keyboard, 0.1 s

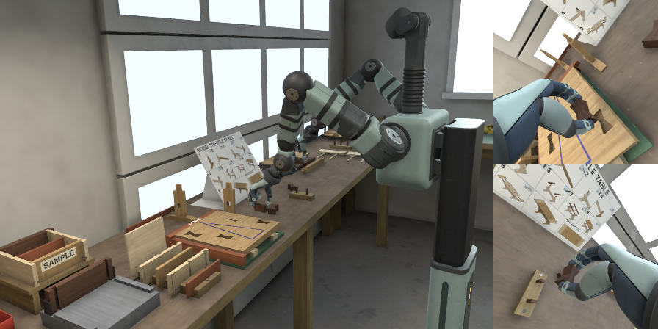R 217 454 1810, 0 100 0, -68 0 73, 28, tips 14 19 104, 20 60 105, 5 60 105, -9 36 46. L 34 527 1432, -1 100 0, 86 1 -51, 36, tips 13 -15 104, 20 -63 105, 5 -63 105, -8 -36 47. Base. Camera 642, -1 25 97, 100 4 0

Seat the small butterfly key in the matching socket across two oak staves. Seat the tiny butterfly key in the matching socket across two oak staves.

R> x15 L> d2 f4 l1 x15
